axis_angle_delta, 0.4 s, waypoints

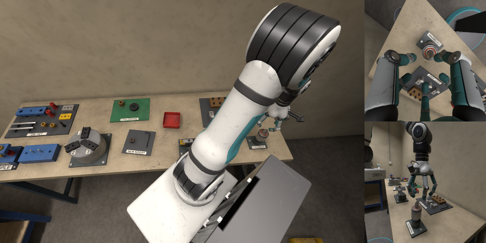R 22 -479 181, 0 -5 -100, 81 58 -2, 69, tips 0 -43 147, 41 -13 147, 25 34 147, -25 34 147, -40 -13 147. Camera -11 134 842, 40 -40 -82, -71 -71 0

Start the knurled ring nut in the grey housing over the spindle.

position: 13.3 -5.7 4.1; rotation: -0.84 -0.10 0.53 23.1; gripper: 7.0; thumb: 0.0 0.0 0.0; index: 0.0 0.0 0.0; middle: 0.0 0.1 0.0; ring: 0.0 0.0 0.0; little: 0.0 0.0 0.0
